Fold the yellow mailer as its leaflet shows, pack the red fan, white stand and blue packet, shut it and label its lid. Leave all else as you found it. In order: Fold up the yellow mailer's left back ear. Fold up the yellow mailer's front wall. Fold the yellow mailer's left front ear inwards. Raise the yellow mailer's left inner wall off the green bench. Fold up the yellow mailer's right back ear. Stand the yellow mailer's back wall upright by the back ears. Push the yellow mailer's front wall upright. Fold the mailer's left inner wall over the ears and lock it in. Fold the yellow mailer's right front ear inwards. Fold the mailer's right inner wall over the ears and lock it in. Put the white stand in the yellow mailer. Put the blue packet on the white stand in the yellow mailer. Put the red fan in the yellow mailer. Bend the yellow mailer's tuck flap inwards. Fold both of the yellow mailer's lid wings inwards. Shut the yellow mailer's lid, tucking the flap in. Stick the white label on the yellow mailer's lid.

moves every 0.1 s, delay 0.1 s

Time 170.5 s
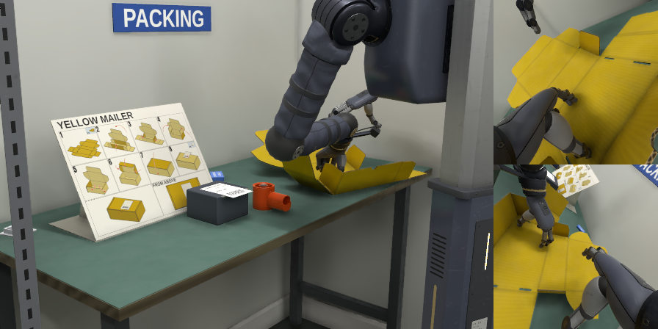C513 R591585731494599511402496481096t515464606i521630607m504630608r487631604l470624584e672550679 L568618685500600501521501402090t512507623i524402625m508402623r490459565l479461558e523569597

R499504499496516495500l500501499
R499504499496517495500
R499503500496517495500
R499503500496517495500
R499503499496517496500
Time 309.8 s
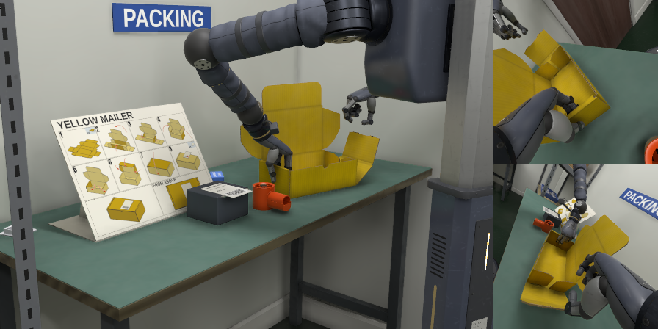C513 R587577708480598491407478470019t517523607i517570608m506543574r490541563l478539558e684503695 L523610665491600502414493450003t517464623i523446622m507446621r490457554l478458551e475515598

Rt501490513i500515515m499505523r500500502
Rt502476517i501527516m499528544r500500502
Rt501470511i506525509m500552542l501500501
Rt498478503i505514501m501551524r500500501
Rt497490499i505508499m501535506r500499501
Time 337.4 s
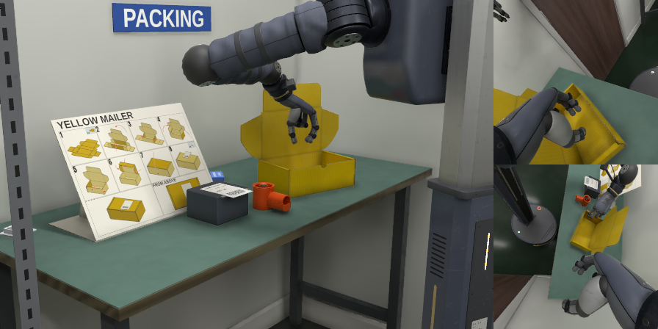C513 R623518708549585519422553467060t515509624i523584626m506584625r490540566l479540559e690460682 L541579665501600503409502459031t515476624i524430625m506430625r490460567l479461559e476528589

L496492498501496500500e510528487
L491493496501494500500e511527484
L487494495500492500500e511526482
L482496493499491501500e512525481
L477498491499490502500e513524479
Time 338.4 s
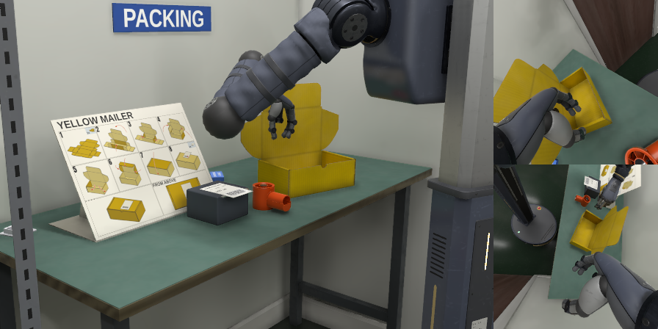C513 R623518708549585519422553467060t515509624i523584626m506584625r490540566l479540559e690460682 L520576654495600498428495431031t515476624i524430625m506430625r490460567l479461559e490553566

L466506472493484504500e514511475
L467506470493485504500e514509476
L469506468493485504500e513508477
L471506467492486504500e512506478
L474505468492487504500e510504480
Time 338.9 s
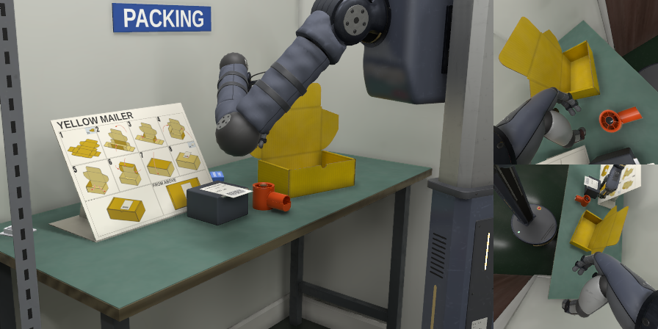C513 R623518708549585519422553467060t515509624i523584626m506584625r490540566l479540559e690460682 L501580635491598481454480414031t515476624i524430625m506430625r490460567l479461559e498558553

L477504469493488504500e509502482
L481503471493489503500e508501484
L484501475494491503500e507500487
L487501479495493503500e506500489
L490501482496494502500e505500491
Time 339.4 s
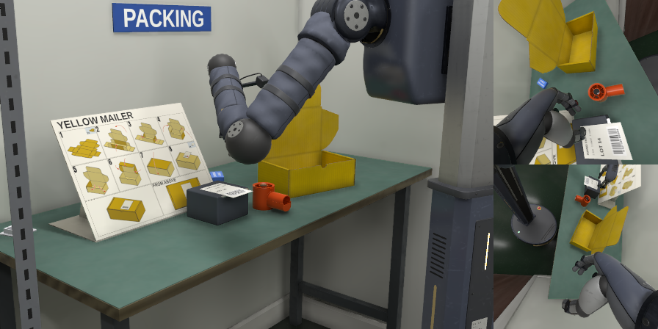C513 R623518708549585519422553467060t515509624i523584626m506584625r490540566l479540559e690460682 L491581621491595470472468410031t515476624i524430625m506430625r490460567l479461559e502559544

L493501487497496501500e503500494
L496500492498497501500
hold
L500500500
hold
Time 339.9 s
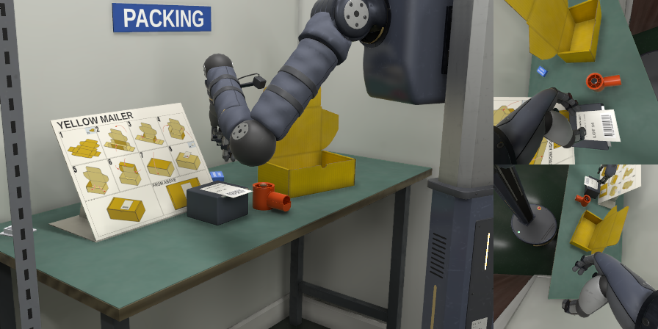C513 R623518708549585519422553467060t515509624i523584626m506584625r490540566l479540559e690460682 L489581615491593466478464409031t515476624i524430625m506430625r490460567l479461559e503559542

hold
hold
B500500502
B500500508
B500500516
B500500523
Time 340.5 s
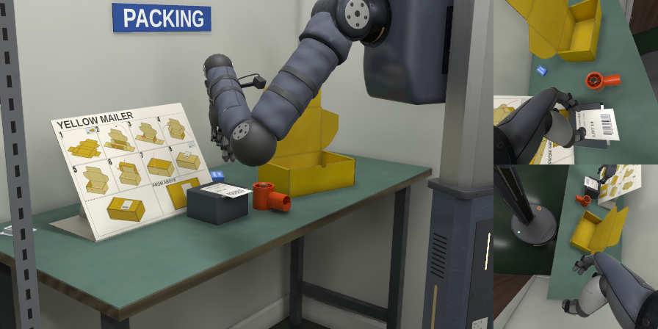C513 R620518708549585520423553465060t515509624i523584626m506584625r490540566l479540559e687460684 L488581613492593465480464409031t515476624i524430625m506430625r490460567l479461559e504559539

R498500500 L499500499 B500500530
B500500536
B500500543
L500500499 B500500548
B500500554
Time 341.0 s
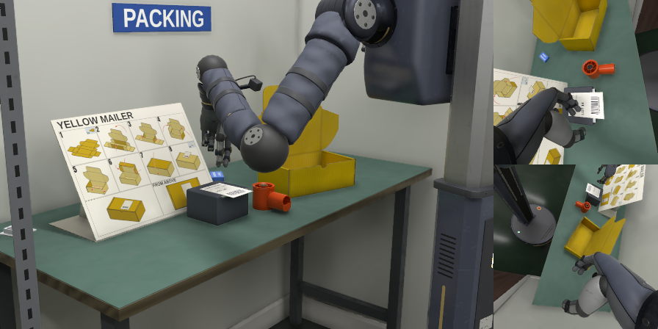C513 R601518709546585527428553454060t515509624i523584626m506584625r490540566l479540559e671460695 L484581595497593464493464407031t515476624i524430625m506430625r490460567l479461559e511559525

B500500559
R499500499 B500500564
B500500568
B500500572
L500500499 B500500575
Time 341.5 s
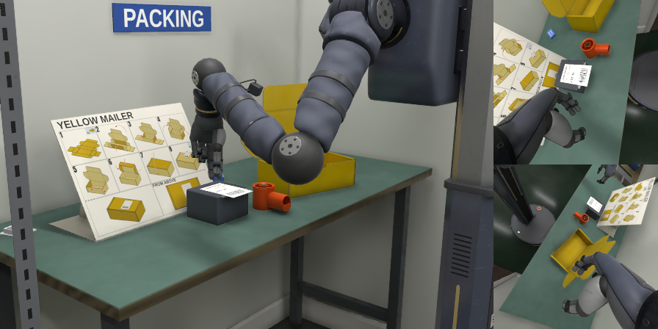C513 R565518701537585538444553436060t515509624i523584626m506584625r490540566l479540559e640460706 L484581560507593465519464408031t515476624i524430625m506430625r490460567l479461559e527559502

B500500578
B500500581
B500500583
B500500584
B500500584
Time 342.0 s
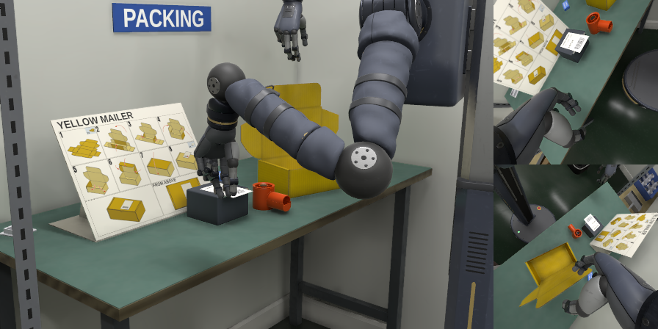C513 R533518684525585547463553423060t515509624i523584626m506584625r490540566l479540559e600460710 L494582526516593468543464417031t515476624i524430625m506430625r490460567l479461559e555559481

R500499500500499501500 B500500584
B500500583
R501500500500500500500 B500500582
B500500580
B500500578
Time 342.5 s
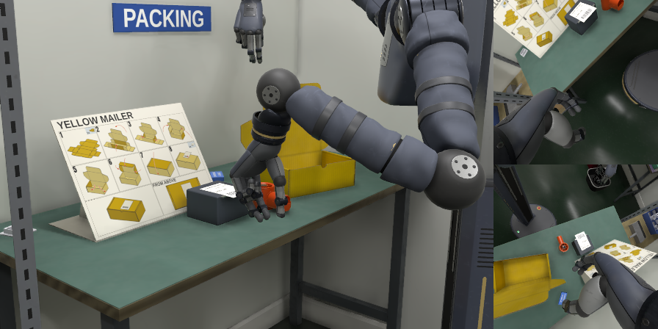C513 R504518656508585552489553416060t515509624i523584626m506584625r490540566l479540559e560460701 L516582493525593475567464435031t515476624i524430625m506430625r490460567l479461559e588559469

B500500575
B500500571
B500500566
B500500562
B500500557
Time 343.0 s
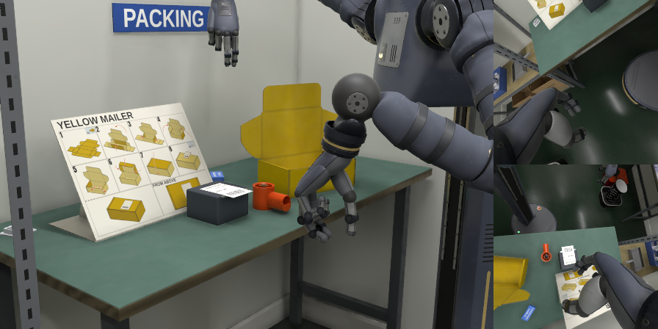C513 R487518626494585553512553416060t515509624i523584626m506584625r490540566l479540559e529460684 L542582472531593483582464455031t515476624i524430625m506430625r490460567l479461559e617559467

B500500552
B500500546
L499500501 B500500540
B500500534
R500500501 B500500527
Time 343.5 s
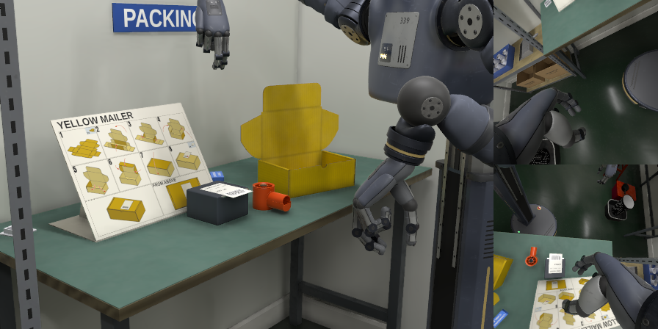C513 R481518604486585551526553419060t515509624i523584626m506584625r490540566l479540559e513460669 L560582463533593488588464469031t515476624i524430625m506430625r490460567l479461559e635559470

B500500520
R500500502 B500500513
B500500507
B503500498
B508500488
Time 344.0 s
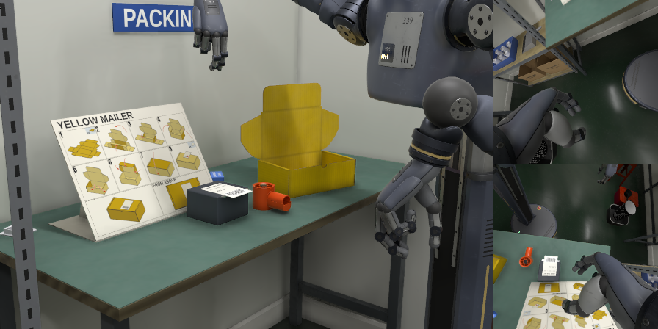C513 R480518600484585550529553420060t515509624i523584626m506584625r490540566l479540559e509460665 L564581461534594489589465472031t515476624i524430625m506430625r490460567l479461559e640559471

R499500500 L498500500 B515499477
B521499467
R497501501500501500500 B528499458
Re502497500 L498500501 B534498450
L498500501500501499500 B539498441
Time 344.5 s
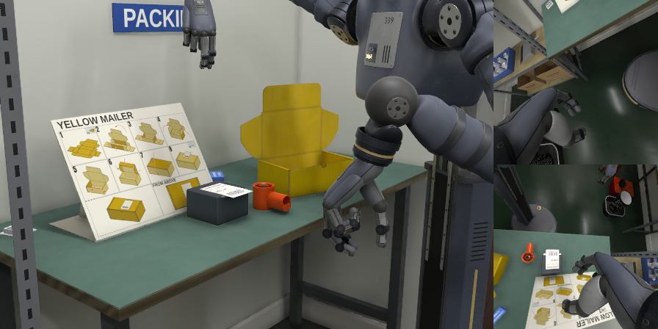C513 R472518613491585552517553417060t515509624i523584626m506584625r490540566l479540559e510460674 L537582463532594485585465461031t515476624i524430625m506430625r490460567l479461559e612559464

R499500501 B543497435
L499500500500500500500 B547497430
B550496426
B551496423
R500501501 B552496422
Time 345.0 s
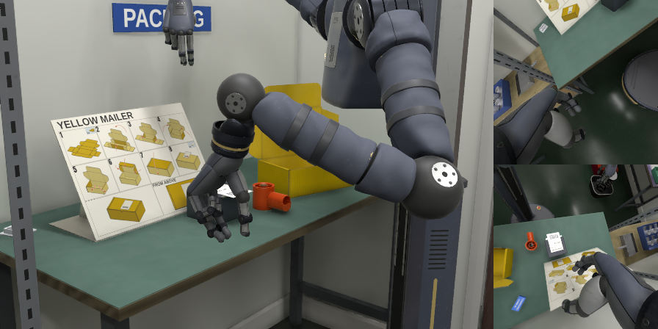C513 R461518642505585553494553415060t515509624i523584626m506584625r490540566l479540559e515459690 L483582480527593477570464439031t515476624i524430625m506430625r490460567l479461559e556559460

L500499501 B552496423
R501500501 B551496424
B549496426
B546496431
B542497437
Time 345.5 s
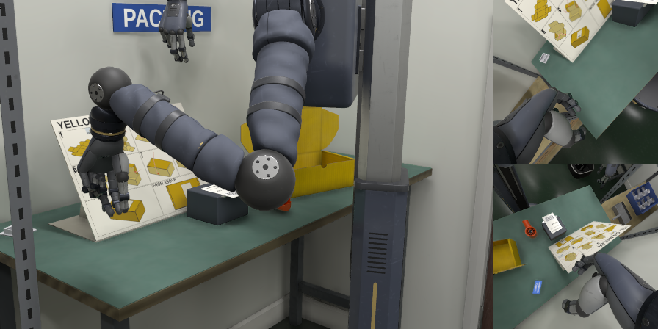C513 R459518674520585549470553421060t515509624i523584626m506584625r490540566l479540559e525460705 L433582513519593470550464421031t515476624i524430625m506430625r490460567l479461559e497559473

B537497446
B532498453
R501499498 B526498462
L502500499 B520498471
L502500498 B513499481
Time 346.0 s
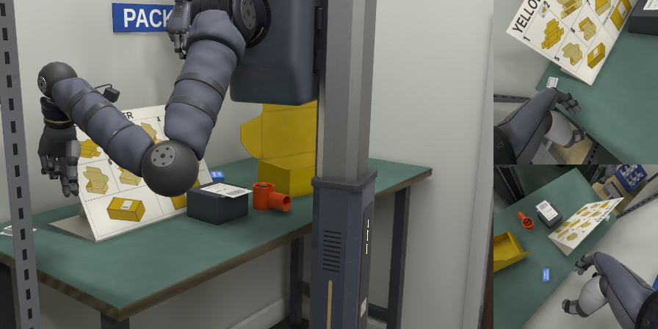C513 R462519694528585545457553427060t515509624i523584626m506584625r490540566l479540559e532460712 L409582540514593467536464414031t515476624i524430625m506430625r490460567l479461559e465559489

B506499491
R501499498
hold
L501499499
hold
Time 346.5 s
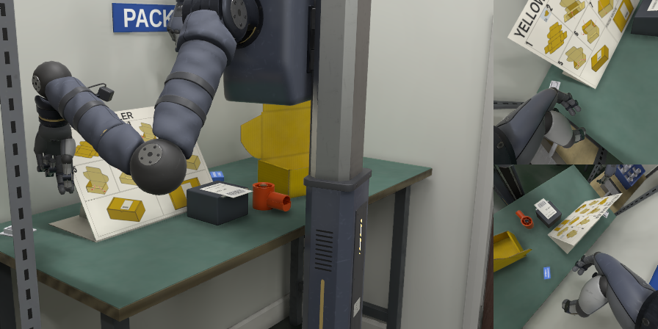C513 R462518694529585544456553428060t515509624i523584626m506584625r490540566l479540559e532459713 L408581541513593467535464413031t515476624i524430625m506430625r490460567l479461559e463559490

hold
hold
hold
hold
hold
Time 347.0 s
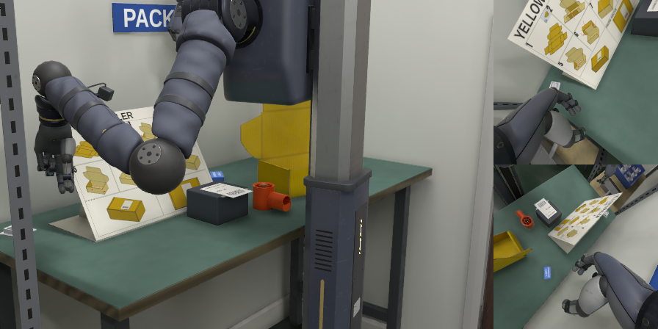C513 R463518695529585544455553428060t515509624i523584626m506584625r490540566l479540559e532459713 L408581542513593467534464413031t515476624i524430625m506430625r490460567l479461559e463559490

R502505505497505503500 L494504505502500501500t500503500i500498500m500498500e497496496 B500500500
R505511509494510505500e518520510 L487508509504500503500t500511500i500489500m500489500e495493494
R508514512492512506500e523528512 L480511513506500504500t500518500i500482500m500482500e495499501
R508514513491513507500 L476514517508500505500t500515500
R507515513491514507500 L473516519509500506500
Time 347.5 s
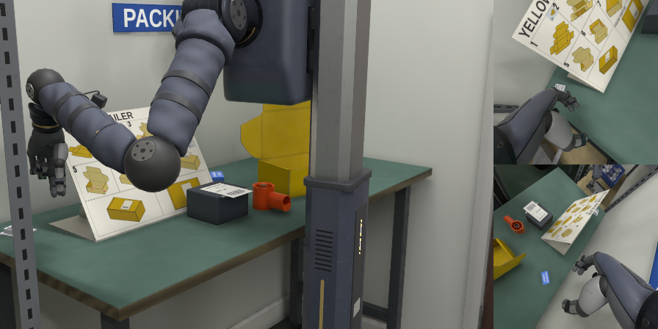C513 R465524699527592529439540432060t515509624i523584626m506584625r490540566l479540559e542469717 L400586547508596475536474410063t515492624i524414625m506414625r490460567l479461559e460559491

R508515512491514507500 L472517519509500507500i500498500
R508515512492513507500 L473517518509500507500
R508515512492513507500 L473517518509500506500
R508516512491514507500 L473516520508503506500
R508518512491514507500 L474514520507507506500
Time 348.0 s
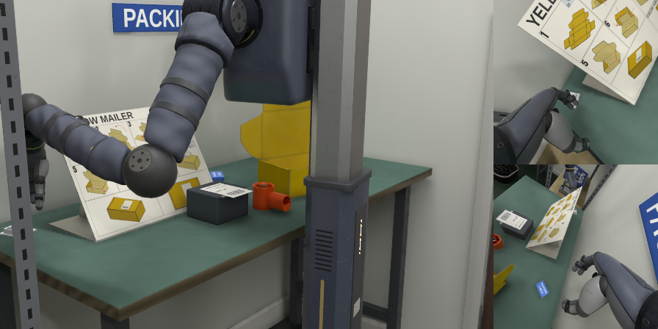C513 R469533705520598507419520445060t515509624i523584626m506584625r490540566l479540559e556482719 L384596558497600491536492407068t515495624i524412625m506412625r490460567l479461559e457563500

R508521512492514507500 L478511519505510505500
R508525512492514507500 L481509516503512504500
R508532511492513507500 L484507514503513503500
R508540510494512507500 L487505513502513502500
R507546506497509505500 L488504512501513502500
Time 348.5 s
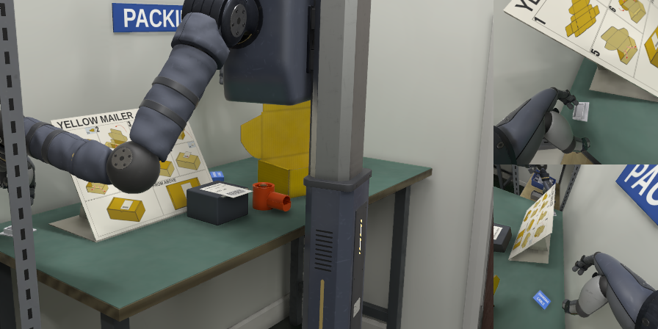C513 R473551711505599489405501468060t515509624i523584626m506584625r490540566l479540559e570495716 L373601568489599499512500401068t515495624i524412625m506412625r490460567l479461559e448563507

R505549502499506502500 L489504511501513502500
R503550501500504501500 L490504511500513502500
R502550500501503500500 L490503511500513502500
R502550499501503500500e489504505 L490503511500513502500e491496507
R502550499501502501500e487507505 L491503510500513501500e484495517
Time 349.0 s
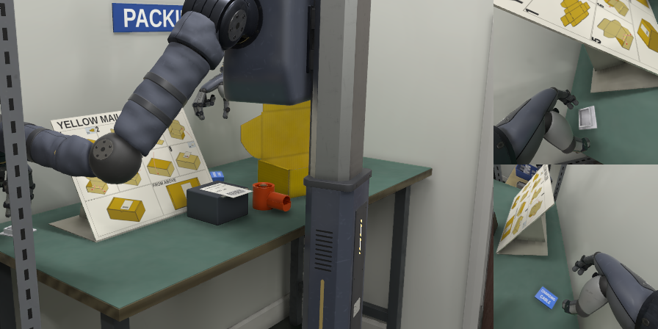C513 R475576711503599488403500474060t515509624i523584626m506584625r490540566l479540559e568498717 L368603574486599502490501400068t515495624i524412625m506412625r490460567l479461559e438560514

R503550499501502501500 L490502510500514501500
R503549499501503500500 L490502511500513502500
R502540499 L492503509500511501500
R502528499501501500500 L493502506500509501500
R502515500 L496501503500505501500
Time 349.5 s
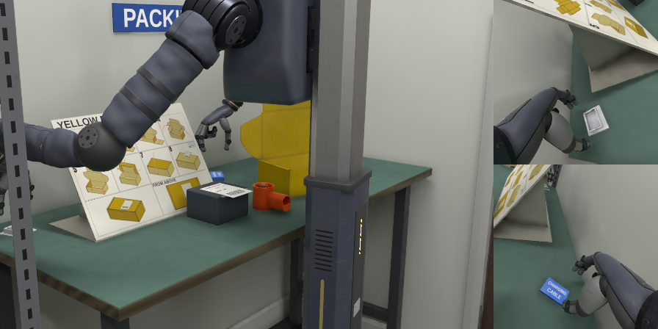C513 R476599711503599490403500477060t515509624i523584626m506584625r490540566l479540559e559502719 L363604579485599505468500405068t515495624i524412625m506412625r490460567l479461559e430556523

L500500501500502500500
hold
hold
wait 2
R500499499 L500500500
R499499499
